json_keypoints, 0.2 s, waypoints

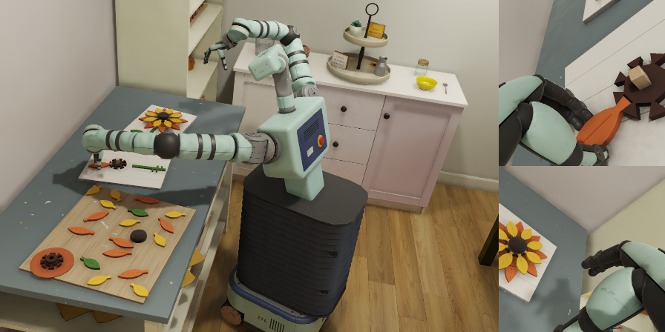R 516 -111 299, 0 0 -100, 100 0 0, 81, tips 13 -10 103, 18 89 104, 3 90 105. L 674 433 24, 1 0 -100, -73 68 -1, 27, tips 13 -16 105, 18 -56 105, 3 -56 105. Base. Camera -541 1630 1173, 36 -75 -56, -86 -49 10
{"right": {"points": [516.6, -110.8, 419.4, 465.9, -110.8, 299.6, 566.5, -110.8, 299.2], "thumb": [12.7, -10.4, 103.3], "index": [17.8, 89.0, 104.3], "middle": [3.4, 89.6, 105.3]}, "left": {"points": [672.2, 433.4, 144.1, 656.6, 449.1, 23.8, 691.3, 416.8, 24.4], "thumb": [12.8, -15.6, 104.6], "index": [18.0, -55.7, 105.3], "middle": [3.3, -55.5, 105.3]}, "base": [0.0, 0.0, 0.000]}

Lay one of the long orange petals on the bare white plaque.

{"right": {"points": [516.8, -111.0, 419.3, 466.0, -110.9, 299.5, 566.6, -110.9, 299.1], "thumb": [12.6, -10.3, 103.3]}, "left": {"points": [672.1, 433.3, 144.2, 661.8, 444.2, 24.0, 686.0, 421.8, 24.4], "thumb": [12.8, -19.6, 103.6], "index": [18.0, -52.7, 104.3], "middle": [3.4, -54.1, 104.9]}}
